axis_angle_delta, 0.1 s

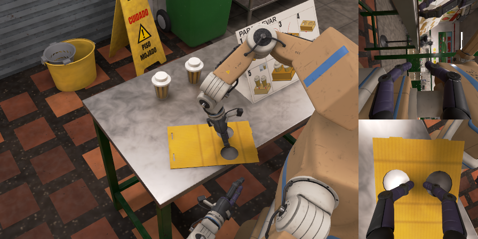R 350 -125 21, -26 -16 -95, -51 86 0, 19, tips 0 -17 145, 0 18 146. L 239 23 0, -16 -99 0, 0 0 100, 29, tips 0 23 146, 0 -22 146. Base. Camera 71 785 1126, 32 -61 -73, -89 -45 -1

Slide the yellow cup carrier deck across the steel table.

right position: -1.3 1.6 -0.1; rotation: 0.00 0.00 -1.00 11.5; gripper: 0.4; thumb: 0.0 0.7 -0.3; index: 0.0 -1.1 -0.4
left position: -0.4 -2.1 0.2; rotation: 0.61 0.32 0.72 0.7; gripper: 2.2; thumb: 0.0 -0.3 0.0; index: 0.0 0.3 0.0
